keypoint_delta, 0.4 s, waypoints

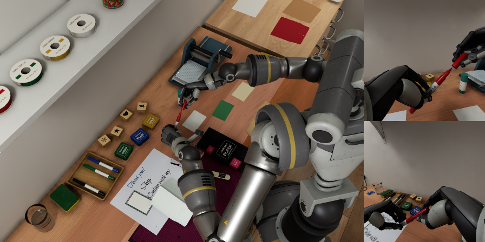R 3 1078 774, -40 67 -62, -89 -12 44, 0, tips 13 32 104, 14 50 105, 5 38 53, -9 36 47, -18 35 43. L -36 1143 708, 14 72 68, 88 22 -42, 6, tips 12 -30 104, 17 -49 105, 0 -48 105, -10 -46 101, -23 -46 92. Camera 1267, -1 84 55, 100 1 0

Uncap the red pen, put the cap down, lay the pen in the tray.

R506490509499501500499501500t502510496i501487495m500500500r500501500l500500500 L500500500495498502505501498t504460474i499526485m504514492r501503499l500500500
